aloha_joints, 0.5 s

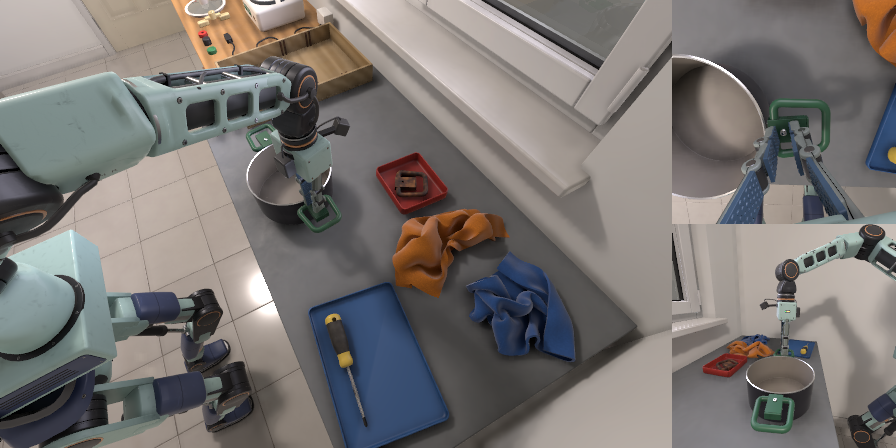R joints 39 49 57 93 -45 64 -164, 560 -12 116, 0 0 -100, 25 -97 0, 17. Torso joints 329. Base. Camera 436 -413 680, 20 49 -85, 87 -49 -7
[0.679, 0.849, 0.998, 1.622, -0.777, 1.117, -2.863, 0.12, 0.329, 0.000, 0.000, 0.000]

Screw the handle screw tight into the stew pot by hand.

[0.678, 0.851, 0.996, 1.620, -0.778, 1.116, -2.863, 0.06, 0.329, 0.000, 0.000, 0.000]
